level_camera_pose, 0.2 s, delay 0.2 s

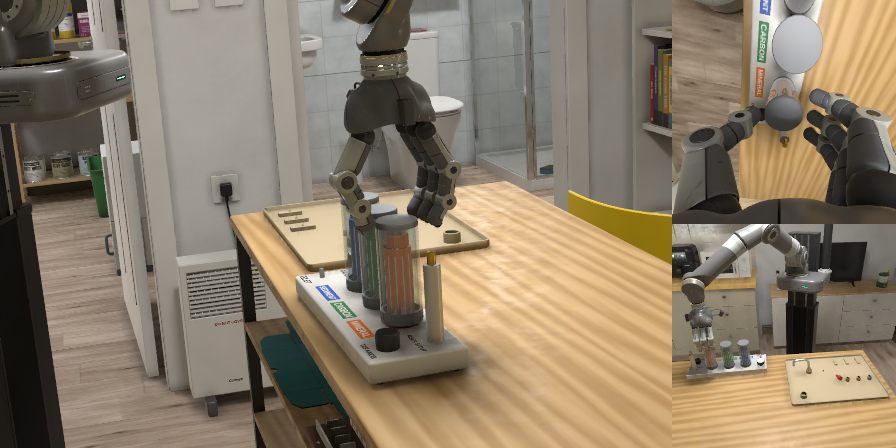R 51 350 1406, 1 100 1, 93 -2 38, 63, tips 0 -44 176, 30 42 178, 0 42 178, -30 42 178. Base. Camera 534, -2 25 97, 100 7 0
R513587602501600501593498538063t500500500i500500500m500500500r500500500 B500500500

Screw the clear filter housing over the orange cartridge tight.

R513589602501600501579498561036t500506500i500486500m500493500r500486500
